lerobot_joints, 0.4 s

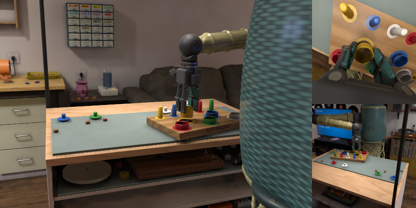R joints 93 48 82 128 88 84 -97, 566 -121 97, 0 0 -100, -6 -100 0, 47. Torso joints 617. Camera -240 675 380, 76 -61 -24, -62 -79 2
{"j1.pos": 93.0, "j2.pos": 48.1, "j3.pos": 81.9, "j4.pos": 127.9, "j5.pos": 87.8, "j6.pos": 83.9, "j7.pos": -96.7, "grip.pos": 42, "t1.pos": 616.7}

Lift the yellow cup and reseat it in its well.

{"j1.pos": 93.3, "j2.pos": 48.0, "j3.pos": 82.0, "j4.pos": 127.7, "j5.pos": 88.3, "j6.pos": 84.1, "j7.pos": -96.8, "grip.pos": 33, "t1.pos": 616.6}
